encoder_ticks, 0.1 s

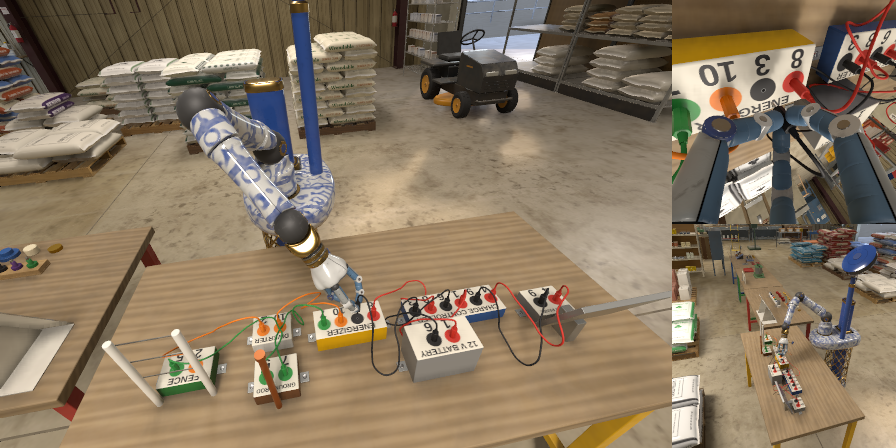R joints 28 50 47 109 -20 14 -42, 563 185 115, 26 49 -83, 39 73 56, 8, tips 0 -9 143, 12 4 145, -13 4 145. Torso joints 577. Base. Camera 1035 107 714, -80 8 -60, 14 99 -6
2367,2617,2585,3290,1818,2208,1568,8,0,-9,143,12,4,145,-13,4,145,577,0,0,2048

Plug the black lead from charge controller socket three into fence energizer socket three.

2363,2621,2580,3289,1816,2204,1569,0,0,-8,143,2,1,140,-3,2,141,577,0,0,2048
